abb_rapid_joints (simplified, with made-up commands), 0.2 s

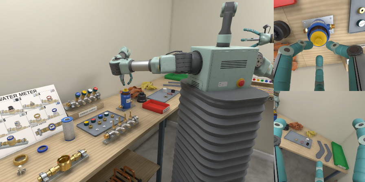R joints -3 62 75 119 -86 96 -127, 304 -420 543, 76 65 -7, 65 -76 -1, 142, tips 0 -82 147, 71 41 147, -71 41 147. L joints 76 57 -65 84 -145 128 127, 522 419 213, 0 0 -100, -85 53 0, 34, tips 0 25 146, 21 -12 147, -22 -12 146. Torso joints 473. Base. Camera -705 642 575, 92 -24 -33, -25 -97 0
T_ROB_R: MoveAbsJ [-2.9,62.3,75.0,119.3,-85.6,96.2,-127.2], v10, fine, tool0;
T_ROB_R: g_MoveTo 142.1;
T_ROB_R: Set_thumb [0.0,-81.8,146.7];
T_ROB_R: Set_index [70.7,40.8,146.7];
T_ROB_R: Set_middle [-70.7,40.8,146.7];
T_ROB_L: MoveAbsJ [75.8,56.7,-64.7,84.3,-145.3,128.3,127.1], v10, fine, tool0;
T_ROB_L: g_MoveTo 33.5;
T_ROB_L: Set_thumb [0.0,25.0,146.4];
T_ROB_L: Set_index [21.2,-12.1,146.7];
T_ROB_L: Set_middle [-21.6,-12.2,146.2];
Set_torso [472.9];
Set_base [0.0,0.0,0.0];

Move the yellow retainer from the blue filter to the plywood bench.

T_ROB_L: MoveAbsJ [71.6,56.3,-63.2,84.0,-145.0,124.6,128.9], v100, fine, tool0;
T_ROB_L: g_MoveTo 34.1;
T_ROB_L: Set_thumb [0.0,25.2,146.5];
T_ROB_L: Set_index [21.8,-12.2,146.6];
T_ROB_L: Set_middle [-22.0,-12.3,146.3];
Set_base [0.2,0.1,0.0];
